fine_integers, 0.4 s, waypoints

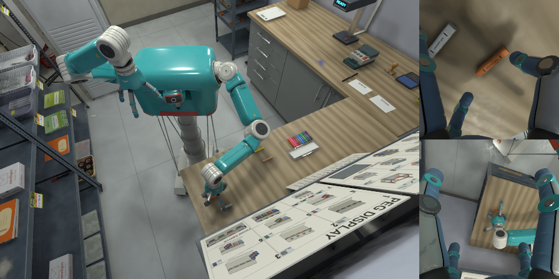R 354 -25 501, 0 0 -100, 0 100 0, 126, tips 0 -73 123, 72 0 123, 0 72 123, -72 0 123. L 524 220 46, -1 0 -100, 50 -87 0, 68, tips 0 41 123, 92 0 112, 0 -40 123, -96 0 108. Base. Camera 873 300 1027, -55 -11 -83, -7 99 -8
35366,-2475,50125,9,-31390,-19,12610,0,-7257,12321,7237,0,12328,0,7239,12327,-7238,0,12328,52380,22000,4612,-30354,-8096,87,6777,0,4068,12306,9172,0,11246,0,-4049,12293,-9644,0,10832,0,0,0

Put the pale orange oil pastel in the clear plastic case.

35322,-2416,50139,13,-31406,-9,12610,0,-7253,12323,7235,0,12329,0,7235,12329,-7235,0,12329,52819,21419,4498,-30535,-7693,52,6827,0,4068,12308,9514,0,10929,0,-4083,12297,-9641,0,10855,-9,11,-7
